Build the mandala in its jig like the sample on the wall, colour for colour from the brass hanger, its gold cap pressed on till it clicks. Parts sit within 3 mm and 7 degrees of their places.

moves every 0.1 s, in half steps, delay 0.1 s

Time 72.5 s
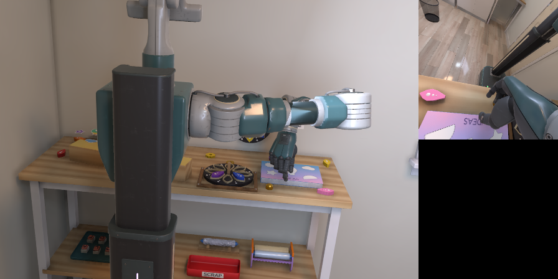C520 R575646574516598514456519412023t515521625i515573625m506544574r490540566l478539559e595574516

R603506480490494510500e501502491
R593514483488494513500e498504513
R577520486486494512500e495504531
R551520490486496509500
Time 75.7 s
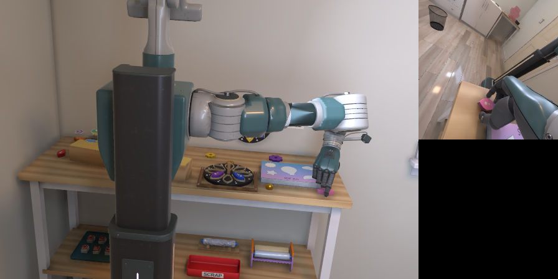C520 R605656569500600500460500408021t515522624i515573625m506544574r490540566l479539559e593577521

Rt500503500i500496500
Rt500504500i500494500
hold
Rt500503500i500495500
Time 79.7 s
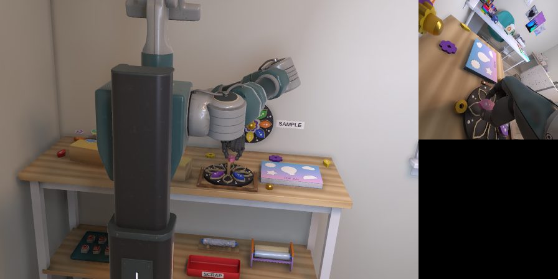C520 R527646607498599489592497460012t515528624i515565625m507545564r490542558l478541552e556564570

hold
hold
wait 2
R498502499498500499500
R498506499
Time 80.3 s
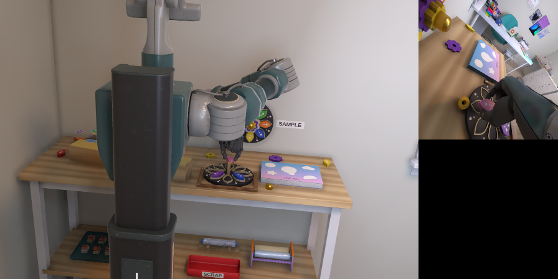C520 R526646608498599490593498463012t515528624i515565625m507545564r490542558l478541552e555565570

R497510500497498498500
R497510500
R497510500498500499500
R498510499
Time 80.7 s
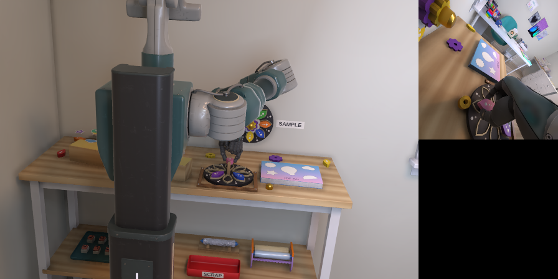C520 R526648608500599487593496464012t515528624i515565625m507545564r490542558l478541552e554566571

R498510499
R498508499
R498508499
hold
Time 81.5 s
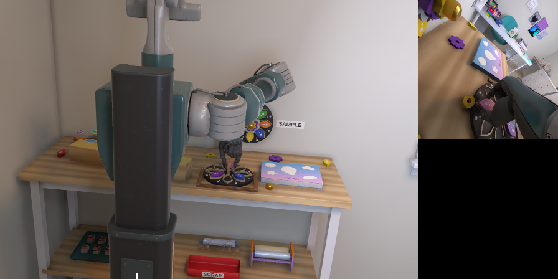C520 R526652608500599488593496464012t515528624i515565625m507545564r490542558l478541552e553568572

R497502493516500499500t501505499i501495499
R496500495510500497500t500502500i500499500
R497500498t500499500i500501500
Rt500499500i500501500
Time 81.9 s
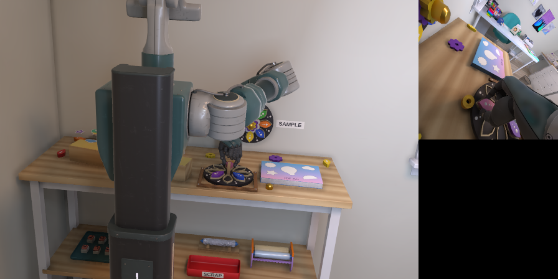C520 R526652608501600499593499464013t516528624i516566626m507545564r490542558l478541552e555567571

Rt500498500i500502500
Rt500498500i500502500
hold
hold
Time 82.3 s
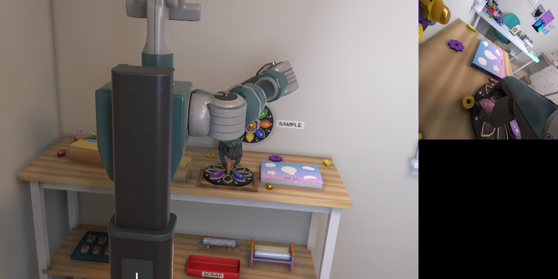C520 R526652608501600499593499464016t515526624i515568626m507545564r490542558l478541552e555567571

Ri500501500m500499502r500500502l500499501
Rm500499505l500499504
Rm500500506r501497504l500499503
Rt500499500m500500506r500498504
Rm500500502l500500502
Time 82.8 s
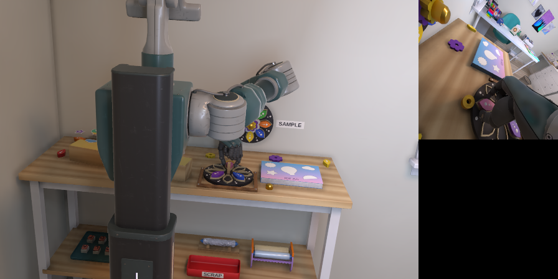C520 R526653608501600499593499464017t515525624i515569626m507544568r490541560l478540555e555567571

R498496499m500500502r500500502
R498488499m500500502
R498480499t500498500i500502500r500500502l501500502
R500470497
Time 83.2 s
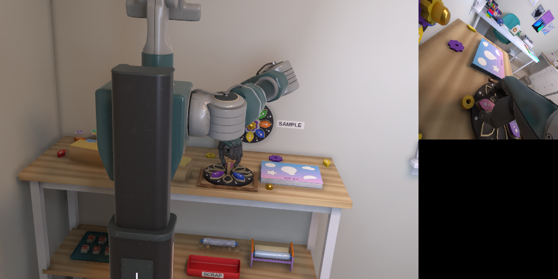C520 R526652608501600499593499464018t515524624i515570626m507544572r490539563l478540557e555567570

R500464497t500497500i500503500m499500502
R498476499r500501501l500500501
R501492498503500500500t500498500r500501501
R515500503507496497500l500499501
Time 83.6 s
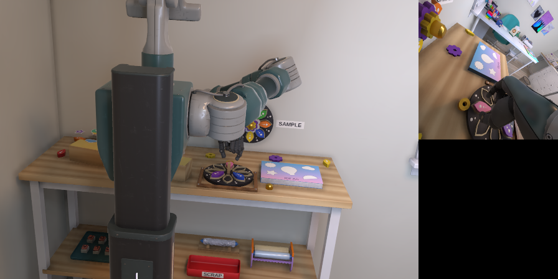C520 R526646608501600499593499464022t515521624i515573626m506544574r490539565l479540558e557564569

R535500506510490493500
R559498510514486491500
R578498514516486492500
R593500518516486492500e546488459
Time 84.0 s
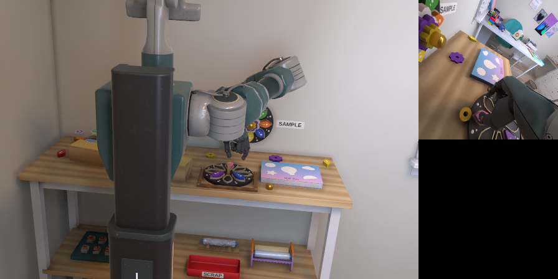C520 R534646610505600506595497469023t515520624i516573626m506544574r490540566l478539559e561562566

R601500521516484492500e551496453
R604500520515484493500e560518444
R605500522513484492500e564536438
R605500522512484494500e558536436
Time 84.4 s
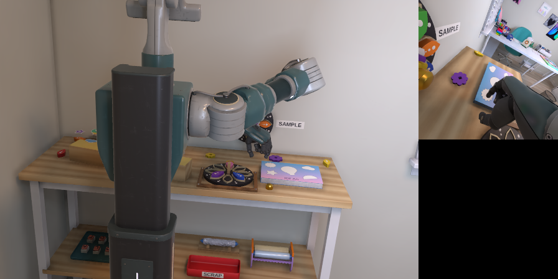C520 R555646615508598518598495480023t515520624i516573626m506544574r490540566l478539559e573562556

R605500522512484497500e554534433
R605498522511484498500e543530440
R607498523510484497500e534518446
R606498524508482499500e526510454
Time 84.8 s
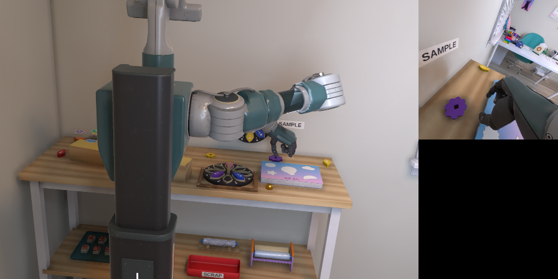C520 R579646620508596526599494492023t515520624i516573626m506544574r490540566l478539559e584569542

R606500524508482503500e520506462
R607500523506484505500e516510467
R604504523506484505500e511514478
R595512522505482506500e505514489
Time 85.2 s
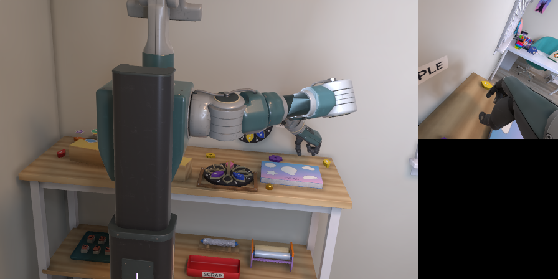C520 R602646626503595532600495504023t515520624i516573626m506544574r490540566l478539559e589571533

R580518518505484506500
R555516513504488505500
R531512508504490505500
R512506504
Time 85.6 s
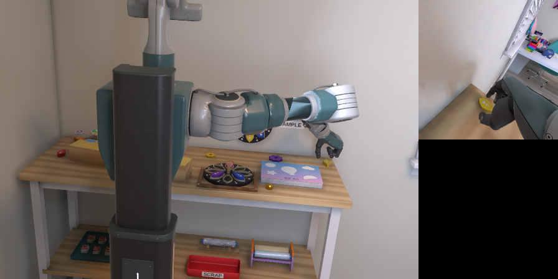C520 R620650630495594534599499516023t515520624i516573626m506544574r490540566l478539559e590574532

hold
hold
hold
hold
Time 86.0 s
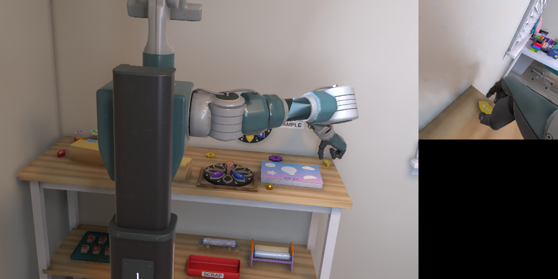C520 R621651631493594535598501518023t515520624i516573626m506544574r490540566l478539559e590575532

hold
R497500498498502499500
R495502496498504499500
R495506496
R497510498
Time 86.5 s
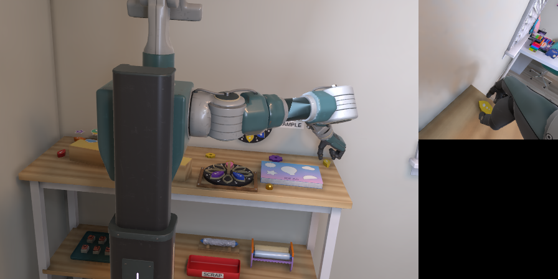C520 R621652631494594534599500516023t515520624i516573626m506544574r490540566l478539559e589575533

R498510499
R498510499
R498508496
R498508496
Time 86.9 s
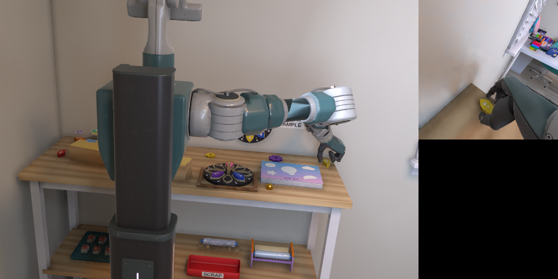C520 R621654631494594534599500516023t515520624i516573626m506544574r490540566l478539559e589576534

R497508498
R498506499
R497506498
R497498498i499501500
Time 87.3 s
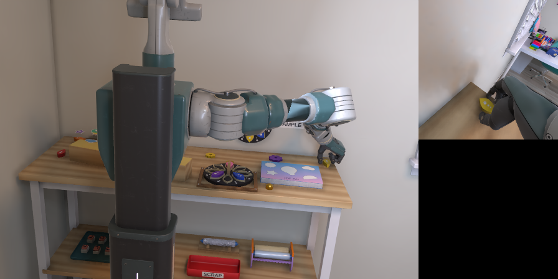C520 R621656631494594534599500516023t515520624i516572625m506544574r490540566l478539559e589576534

hold
hold
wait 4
R497496498t500502500i500497500
Rt500505500i500495500
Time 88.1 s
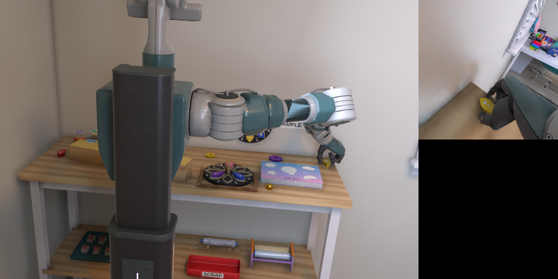C520 R621656631494594534599500516023t515520624i515573626m506544574r490540566l478539559e589576534

Ri500494500
R498498499t500504500i500494500
Rt500504500i500494500
Ri500494500
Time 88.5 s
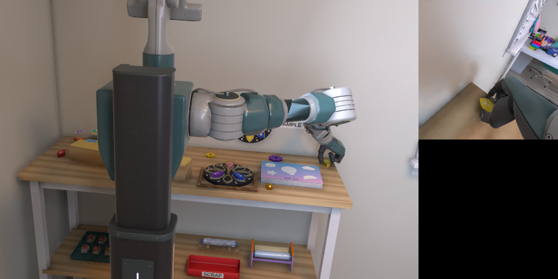C520 R621655631494594534599500516015t515525624i515567626m506544574r490540566l478539559e589576534

Rt500504500i500496500
Rt500503499i500495498m500500499
Rt500506498i501492497m500500497r500500497l501500498
hold
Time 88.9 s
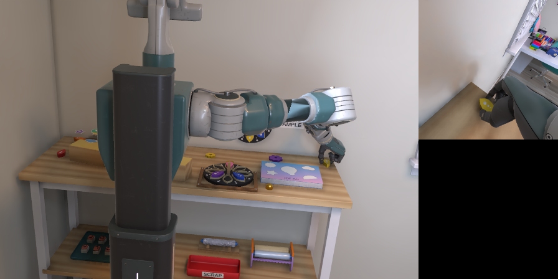C520 R621655631494594534599500516013t515526624i515565626m506544574r490540566l478539559e589576534

Rt500509498i501492498m500500497r500500497l501500497
Ri501493499m500500497r500500497l501500497
Rt501509499m500500497r500500497
hold
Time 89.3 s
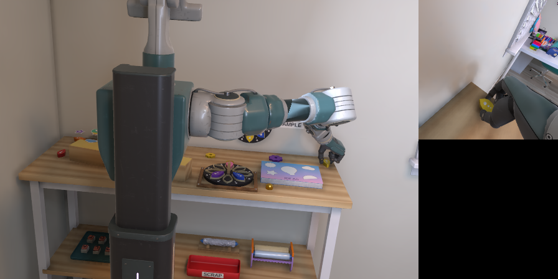C520 R621656631494594534599500516013t515526624i515564626m506544570r490540562l479539556e589576534

Rt501507499m500500497r500500497l500501498
R497496498500502500500
R492486497500508500500
R485472494500518500500t501508498m500500497r500501499l500501499
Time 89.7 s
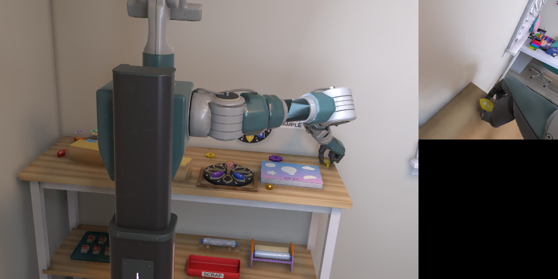C520 R621655631494594534599500515013t515527624i515564626m506544567r490540559l479540554e589576534

R475456487498528499500
R466444483498534499500
R460440481498536499500r499501499l500501499
R454442479497538500500
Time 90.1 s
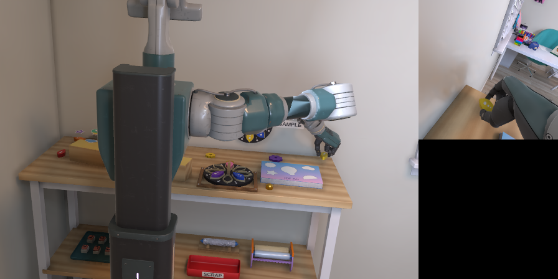C520 R616646628502594534600500494012t515527624i515564626m506544564r490541559l479541553e589573534

R452456478499538502500
R452472478499538502500
R453486476497538500500
R452494478497538500500
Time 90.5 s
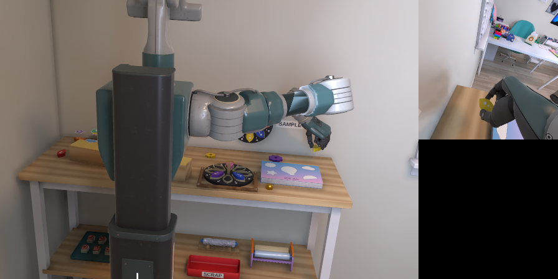C520 R607638623511594532594501466012t515527624i515564626m506544564r490541558l478542552e587569536

R453498476497538500500
R453500476499538502500e481496533
R452500478499538502500
R454498479499538502500
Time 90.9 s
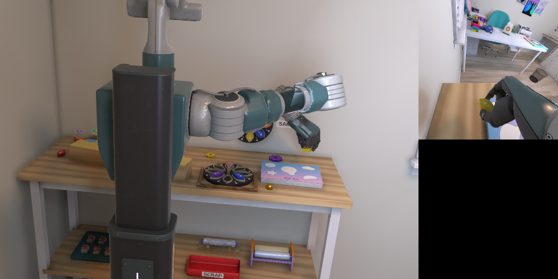C520 R598638619518595527583501444012t515527624i515564626m506544564r490541558l478542552e584569542

R455498477499536502500
R455498477499536502500
R453498476499538502500
R452498478499538502500
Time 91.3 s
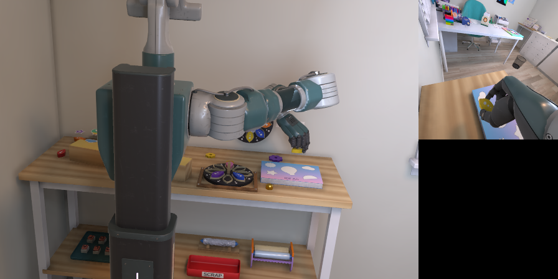C520 R588637614524595520561501421012t515527624i515564626m506544564r490541558l478542552e580569548

R455500477499538502500e482504524
R455500477499538502500e481492523
R455498477499538502500e482484519
R455498477499536502500e483484517
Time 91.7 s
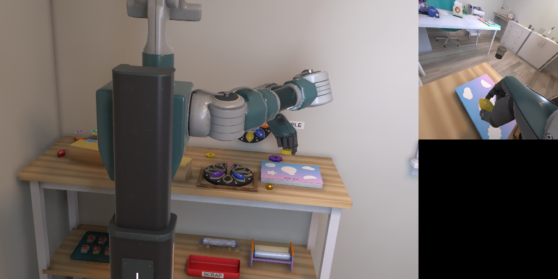C520 R578638609528595512536501407012t515527624i515564626m506544564r490541558l478542552e577569552

R455498477500536503500e488492513
R455498477500538503500
R455498477499538502500
R456498478500538500500
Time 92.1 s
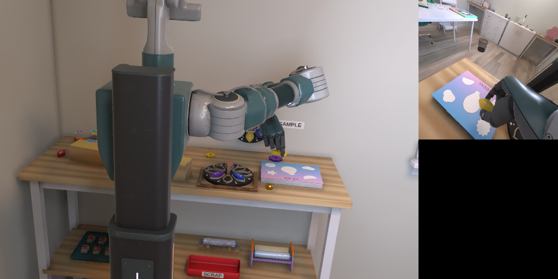C520 R569637604529596504509502400012t515527624i515564626m506544564r490541558l478542552e574567555

R455498477502538501500
R455498477500538503500
R455500477500538503500
R456500478502536501500
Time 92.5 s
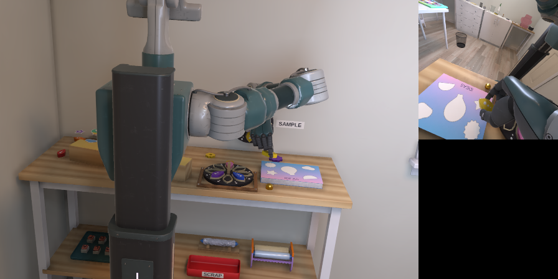C520 R559637599528596497481502402012t515527624i515564626m506544564r490541558l478542552e574568555

R455498477502536501500
R455498477500538503500
R455498477500538503500
R458498477500538500500
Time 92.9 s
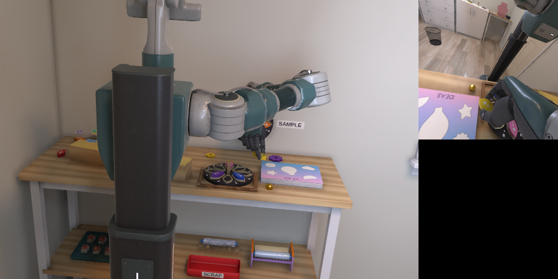C520 R550638594525596490454503411012t515527624i515564626m506544564r490541558l478542552e576569553

R458498477500538500500
R455498477502538501500
R455498477502538501500
R456500476502538501500
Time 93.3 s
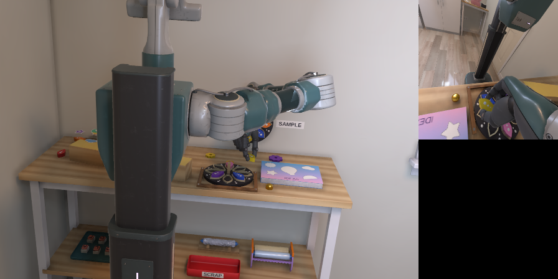C520 R540637589521596484431503427012t515527624i515564626m506544564r490541558l478542552e579570549

R458500477502538501500
R458502477502536501500
R455510477502536501500
R456522476502538501500
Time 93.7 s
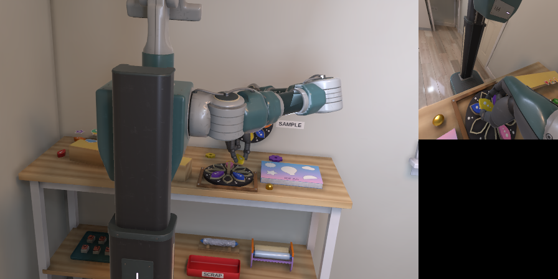C520 R531638585516597480414503449012t515527624i515564626m506544564r490541558l478542552e583571544

R461532479502538501500
R467536481503536500500
R476530485503530500500
R484522491502522501500
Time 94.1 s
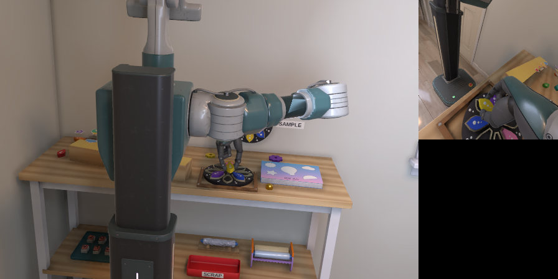C520 R523645580510597478403504474012t515527624i515564626m506544564r490541558l478542552e586574539

R494512495502512501500
hold
hold
R497498498500500500500
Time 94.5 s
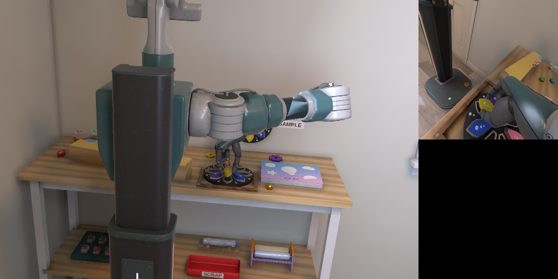C520 R522647580507597477402503482012t515527624i515564626m506544564r490541558l478542552e587575537

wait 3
R498500499
R500504500
R500508500499500502500
R500510500
R498512499
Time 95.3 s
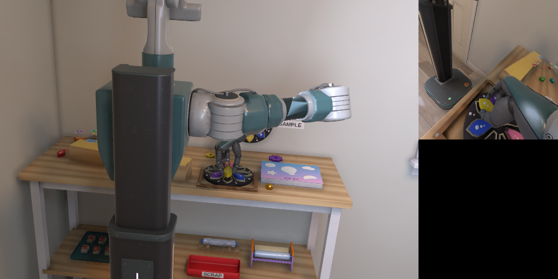C520 R522648580507597477402503482012t515527624i515564626m506544564r490541558l478542552e587575537

R498512499
R498510499
R498506496
R498504496
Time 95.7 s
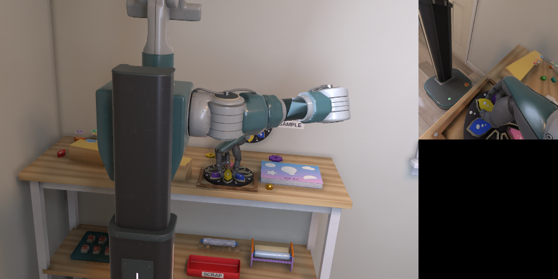C520 R522651580507597477402502482012t515527624i515564626m506544564r490541558l478542552e587576538

R498502496498500499500
R497502498494500501500
R498502499489500502500
R499504502484500501500
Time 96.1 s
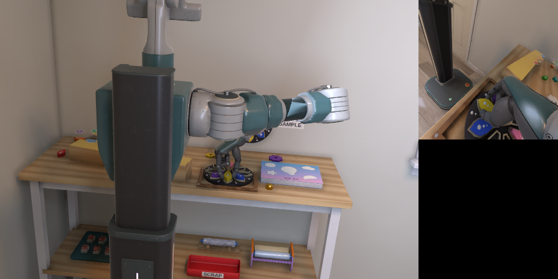C520 R522652580506597475402502482012t515527624i515564626m506544564r490541558l478542552e587577538

R498504503484500501500t500504499i500495499r500501500
R497502500490500500500t500501500i500499500r500501500
Rt500499500i500501500r500499500
Rt500498500i500501500r500499500
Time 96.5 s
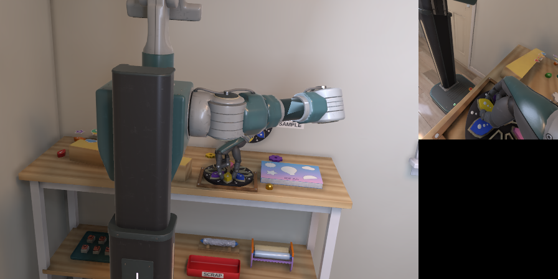C520 R522653580506594466402499482013t515526624i515565626m506544564r490542558l478542552e584578542

R498498499t500498500i500502500
Rt500497500i500503500
Rt500496500
Rt500496500
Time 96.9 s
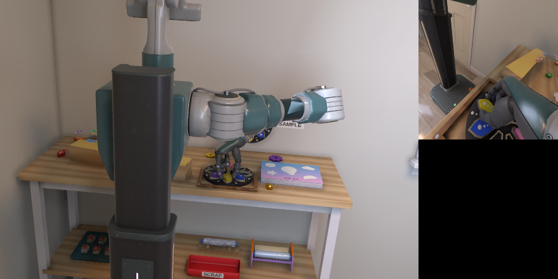C520 R522652580506594465402499482016t515525624i515567626m506544564r490541558l478542552e584578542

Rt500496500i500501500
hold
hold
hold
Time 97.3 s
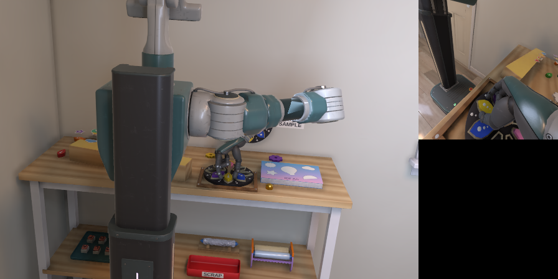C520 R522652580506594465402499482020t515522624i515569626m506544564r490541558l478542552e584578542

R499498492
R497494488t500497500i500503499m500500502r500500501l500499501
R497486488t500499500m500499505r500500503l500498504
R497476490t500502500m500499507r500499504l500499503
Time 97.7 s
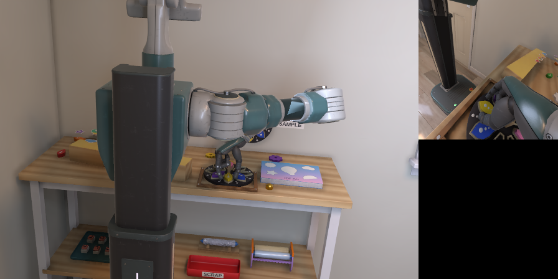C520 R522652579506594465402499482022t515520624i515570626m506544565r490541558l478541552e585578541

R497468493m500500506l500500503
R497464498502500501500t500501500i500502500m500500505r500500502l500500503
R490466503509496501500i500501500m500500502r500500502l500500502
R480466508518494503500m500500502r500500502
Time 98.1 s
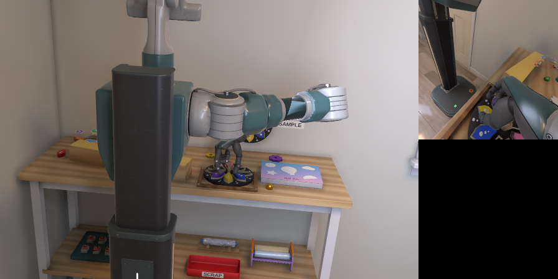C520 R522646578505594466402499482021t515521624i515573625m506543572r490540562l478540556e586576539

R462458519525490506500r500500502l501500501
R447448529530488507500r500500502e491474513
R432450540533486506500r500500502l501500501
R423458546534486507500r500500502
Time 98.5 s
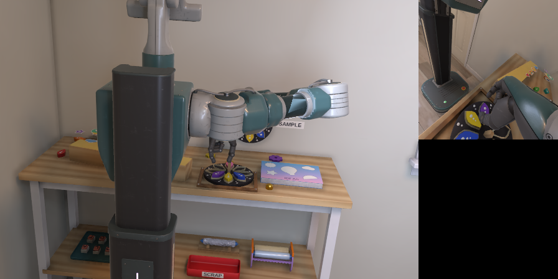C520 R515637583504598483403499475022t515521624i515573625m506543574r490540564l478540558e586572540

R420476546531486508500l500499501
R422492547530488507500
R421498549527488507500
R421500549525486506500
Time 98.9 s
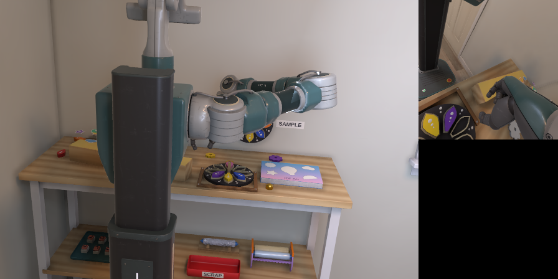C520 R498632594499600506406502465022t515521624i515573625m506543574r490540566l478539559e579569549

R421500549524486505500
R422500550521486505500
R422500550518486506500
R421500552516486504500
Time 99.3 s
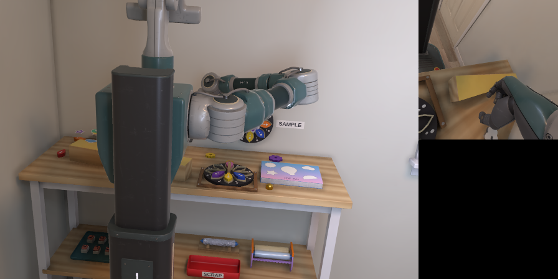C520 R481631606494597523410505456022t515521624i515573625m506543574r490540566l478539559e568570561

R421504552512486504500
R421508552509486504500
R421522552506486505500
R421536552505486504500
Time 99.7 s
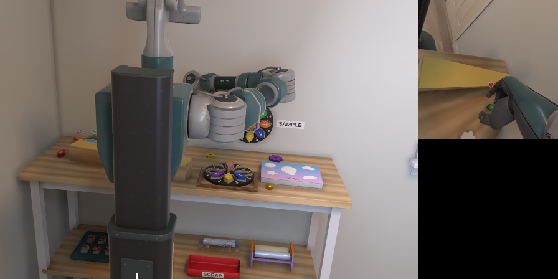C520 R464632618488595530415506447022t515521624i515573625m506543574r490540566l478539559e553573572

R421546552502486504500
R424552551500486503500
R429552547498486503500
R441548541498488503500
